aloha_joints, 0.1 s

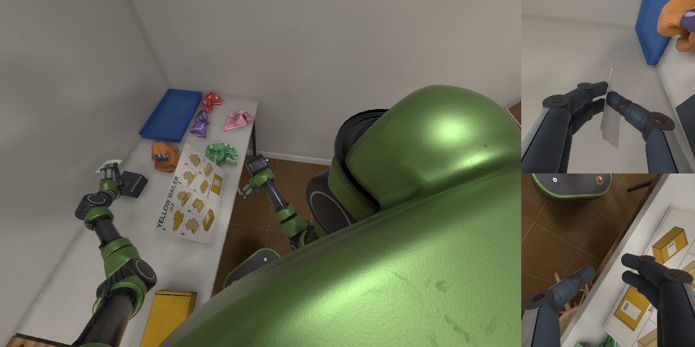R joints 6 -9 112 -10 -101 -97, 401 -203 116, 1 50 -87, 2 87 50, 32, tips 0 -25 146, 12 24 147, -12 24 146. L joints 10 27 62 32 -48 -44, 828 241 252, 94 -35 0, 0 0 -100, 0, tips 0 5 143, 12 -7 146, -12 -7 146. Torso joints 722. Base. Camera 88 -39 932, 40 -30 -86, -59 -80 0
[0.182, 0.471, 1.085, 0.556, -0.841, -0.764, 0.00, 0.000, 0.005, 0.143, 0.012, -0.007, 0.146, -0.012, -0.007, 0.146, 0.103, -0.164, 1.954, -0.179, -1.771, -1.685, 0.25, 0.000, -0.025, 0.146, 0.012, 0.024, 0.147, -0.012, 0.024, 0.146, 0.722, 0.000, 0.000, 0.000]

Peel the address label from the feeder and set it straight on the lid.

[0.183, 0.474, 1.055, 0.569, -0.820, -0.783, 0.00, 0.000, -0.005, 0.138, 0.012, 0.004, 0.141, -0.012, 0.003, 0.141, 0.103, -0.167, 1.935, -0.178, -1.749, -1.681, 0.25, 0.000, -0.025, 0.145, 0.012, 0.024, 0.147, -0.012, 0.024, 0.146, 0.740, 0.000, 0.000, 0.000]
